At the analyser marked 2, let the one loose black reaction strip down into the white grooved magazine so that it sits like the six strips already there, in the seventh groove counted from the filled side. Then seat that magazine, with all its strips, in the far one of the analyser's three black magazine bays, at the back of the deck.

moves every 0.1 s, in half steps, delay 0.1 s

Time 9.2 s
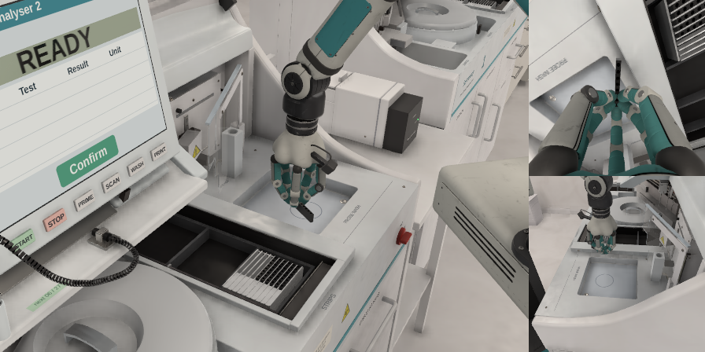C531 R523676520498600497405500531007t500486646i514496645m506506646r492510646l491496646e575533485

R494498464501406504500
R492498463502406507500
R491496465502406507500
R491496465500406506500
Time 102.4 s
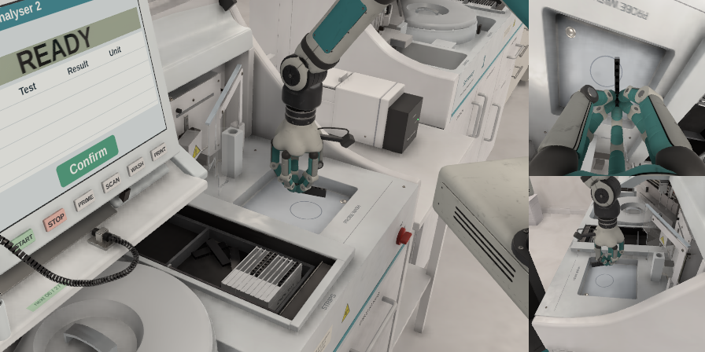C531 R524678535500600500410500456007t500485646i514496645m506507646r494509645l492497647e575537491

R507494392496406505500t500507496i489499495m490490492r506492495l514509490
R508496395496408505500
R506496400496414505500m490491492
R505496415496426505500i489498495
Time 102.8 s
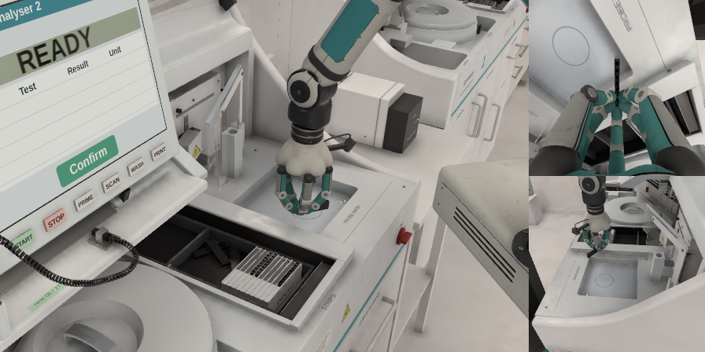C531 R525676511497600498461497408007t500486645i514496646m506507646r494509645l492497647e575529481

R505496434496442505500
R505496455497460503500
R504498472497474501500
R503498484t500506497i491497496m491493493r505494496l511509491
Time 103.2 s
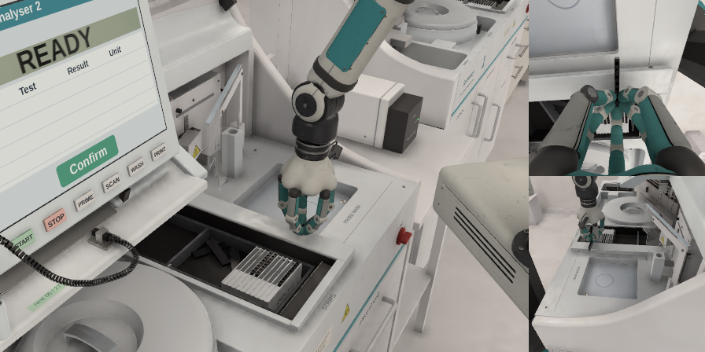C531 R525676496496600494505494400007t500486645i514496646m506507646r494509645l492497647e575526474

R502498494t500504498i493497497m492495495r504496497l510508493
R503498499500500500500
Rl510508492
R501498496
R492498482
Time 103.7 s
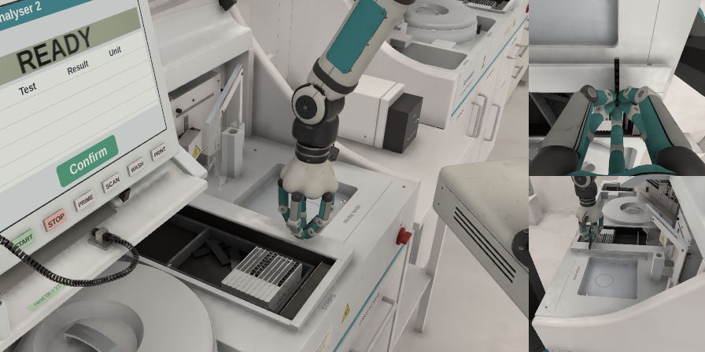C531 R526676494497600493511494401007t500485646i514496646m506507646r494509645l492497647e575526474

R480498461499500502500
R468498442
R462496429499502502500
R462496427
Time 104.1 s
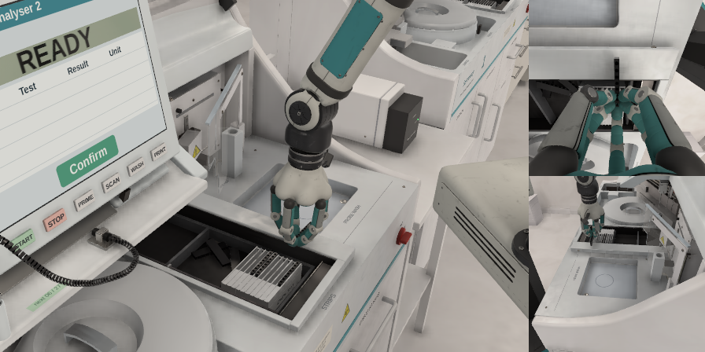C531 R521676486496600493511494401007t500486645i514496646m506507646r494509645l492497646e573526470

R468500435499502502500t500505497i492496497m491494494r504494496l511509492
R481512459
R492522482m490493493
R499516496t500506497i491497496l512509491
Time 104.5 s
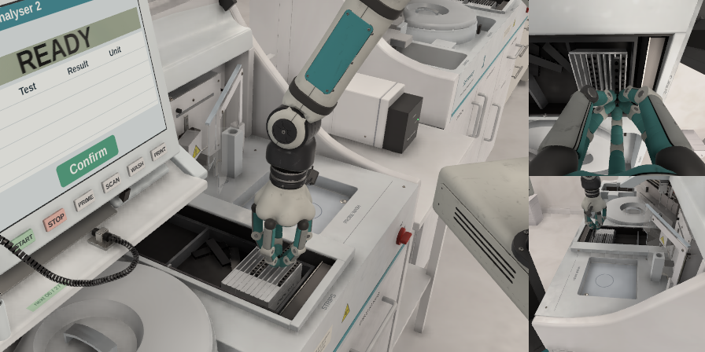C531 R513677473495600493510494401007t500485645i514496646m506507646r494509645l492497646e569528463

hold
hold
R503498499
hold
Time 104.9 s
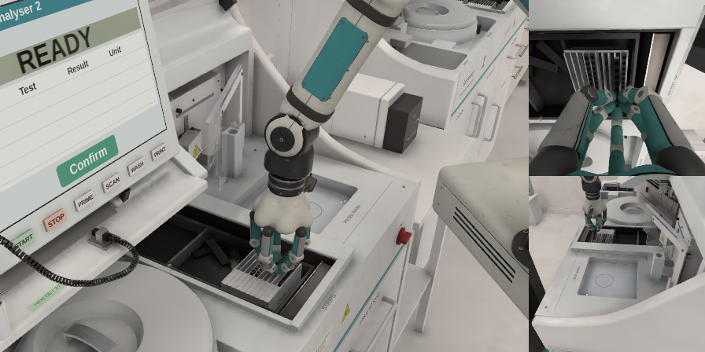C531 R513679473495600493509493401007t500486645i514496646m506507646r493509645l492497646e567529463

R501506498
R501512498498500499500
R501514498
R501512498
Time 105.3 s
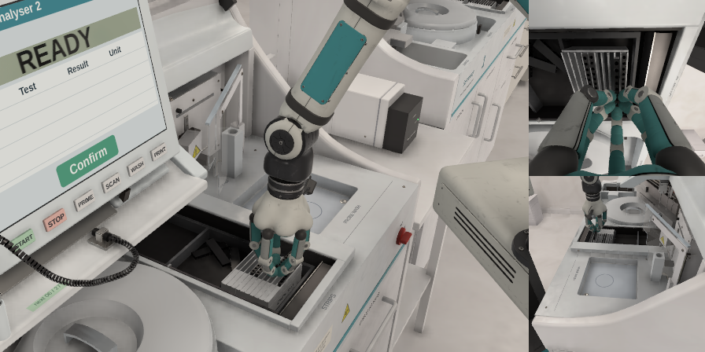C531 R513681472495600492509493401007t500486645i514496646m506507646r493509645l492497646e566530463

R503506497
R508502496
R508500496
R508500496
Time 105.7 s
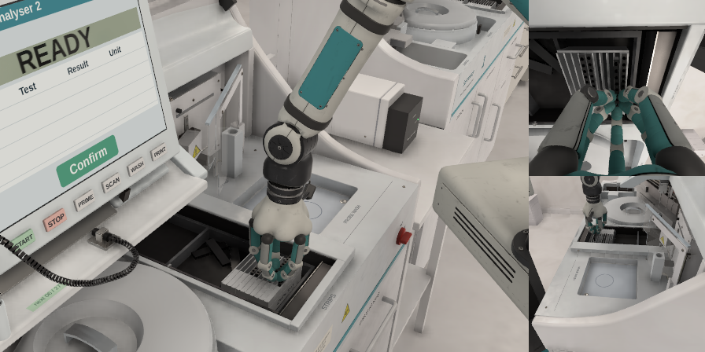C531 R513683472495600492509493401007t500486645i514496645m506507646r493509645l492497646e565532463

R505500498
R503502499
R500504500
R499504502
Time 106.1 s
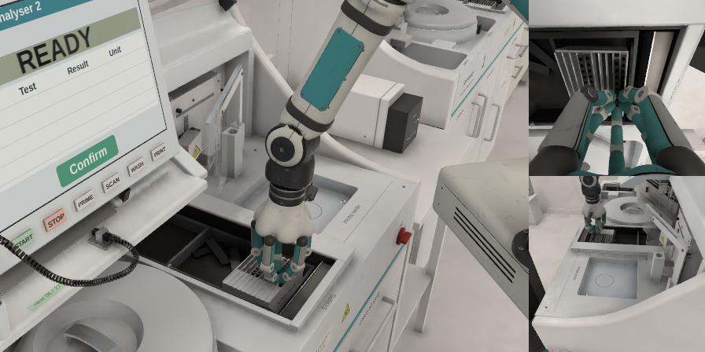C531 R514683471495600492509492401007t500486645i514496645m506507646r493509645l492497646e565532463

hold
hold
hold
R503498503
R506498506t500504498i494499498m492495495r504495497l510507493
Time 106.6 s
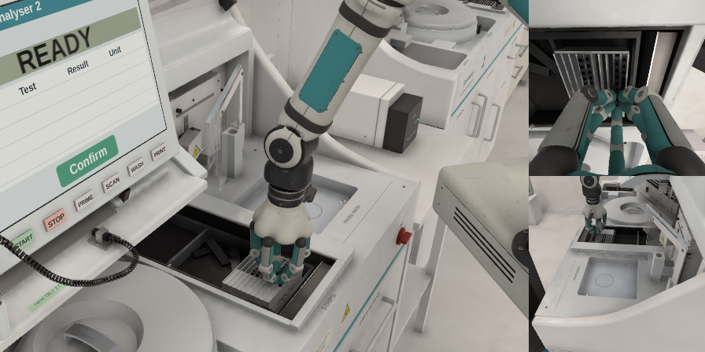C531 R513684472495600492509492401007t500486645i514496645m506507646r493509645l492497646e564533464

Rt500502499i498499499m497498498r501498499l503502498
Rt500499500i500499500m500501500r500501500l499500500
Ri500499500
Rt500499500i500499500m500501500r499501500l499500500
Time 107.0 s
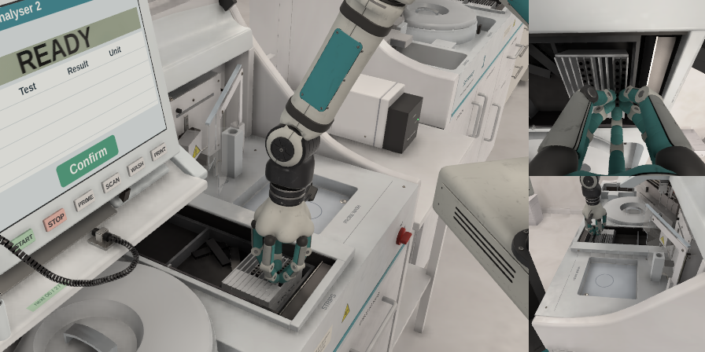C531 R514684473495600492509492401009t500485646i515496646m507508646r493509646l491497647e565532464

Rt500499500i501499500r499501500
Rt500497500i503498500m502502500r498503500l497499500
Rt500496499i504498499m502503499r498503500l496499499
Rt500496499
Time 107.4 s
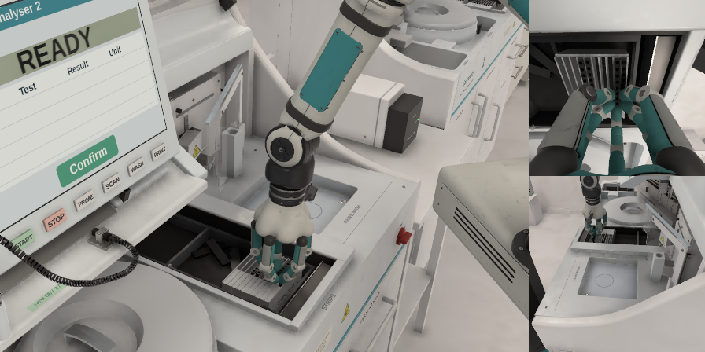C531 R514684473495600492509492401013t500483646i517496646m508509647r492511646l490496647e565532464

Rt500498500i502499500m502503500r498503500l497499500
Rt500500501i500500501m503505501r498503501l495499501
Ri499500501l494499500
Rt500501501
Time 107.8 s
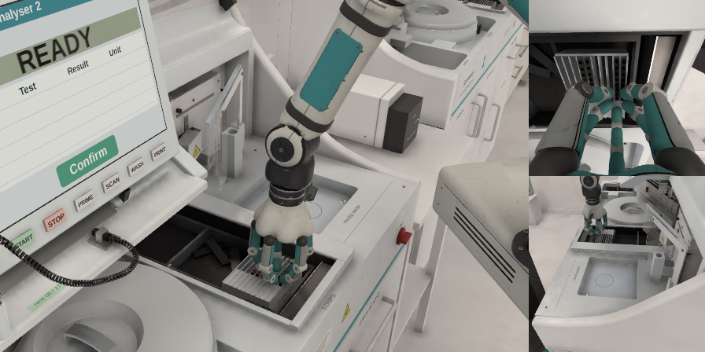C531 R514684473495600492509492401020t500479646i520494646m510513646r490514646l486495646e565532464

Rl497499500
hold
hold
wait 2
R499484502500504500500t500496500i503498500m502503500r497504500l497499500
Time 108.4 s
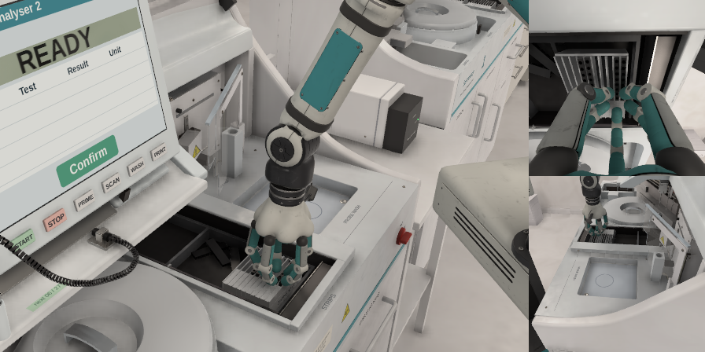C531 R514684473495600492509492401023t500480646i519494646m512516647r489515646l481494646e565532464

R494472506503512499500t500493500i507497500m504506500r495506500l493498500
R480476514503530497500t500491500i509497500m505508500r494508500l491497500
R465488521501546496500t500493500
R456492529501558496500
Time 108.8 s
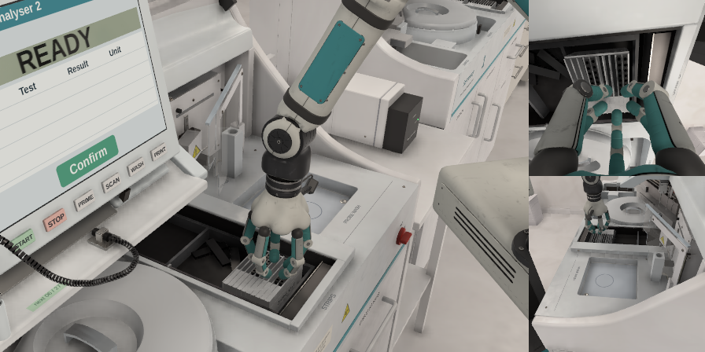C531 R511680475496600494498494400035t500474646i524492646m515520647r485520646l476492646e566531464

R451490531504564495500
R451490531504566495500m501501500
R453490532503566497500
R457492531503560497500
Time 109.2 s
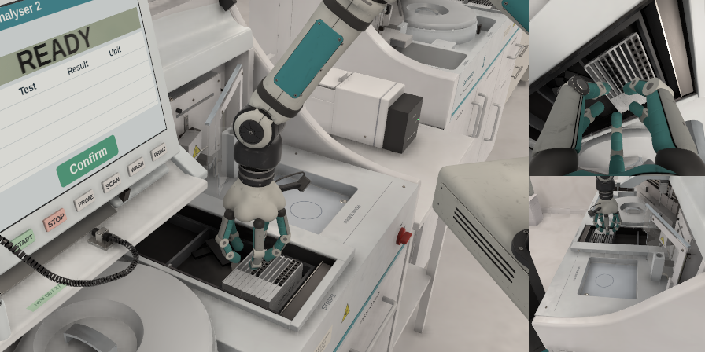C531 R500679481497600497452496412043t500470646i528491646m517524647r483524646l472491646e563535465

R461492526501552496500
R472494518501538496500
R484496509503524499500
R495496502
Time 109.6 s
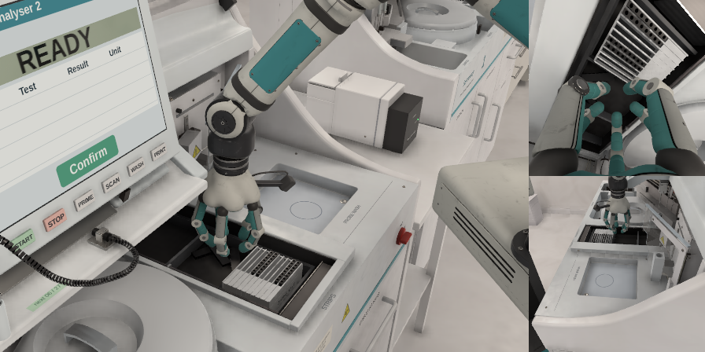C531 R491677487500600499422500438044t500470646i528491646m518524647r483524646l472491646e559540467

hold
R503498499500500500500
hold
hold
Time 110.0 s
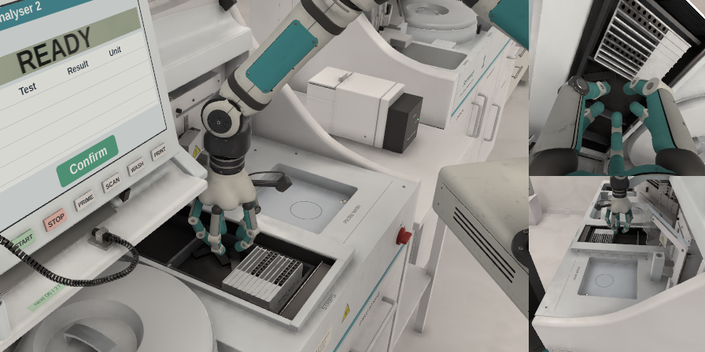C531 R491677488500600500419500441044t500470646i528491646m518524647r483524646l472491646e559541467

Rt500501500
Rt500504502i499501502m499499502r501500502l501501502
Rt500526499i498502505m498498505r503499505l502503505
Rt500545490i498504508m497497508r504498508l502506508
Rt500546483i502503507m500500507r502501507l498505507
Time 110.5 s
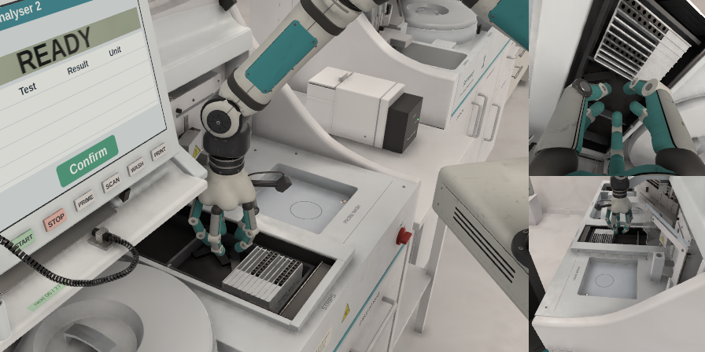C531 R490677488500600500419500441039t500477648i528492649m517524649r483524649l471492649e559541467

Rt500531484i497504503m497496502r504497503l503505503
Rm497496500
Ri498501500r502497500
Rt500497502i497500498m497497497r502497497l505501497
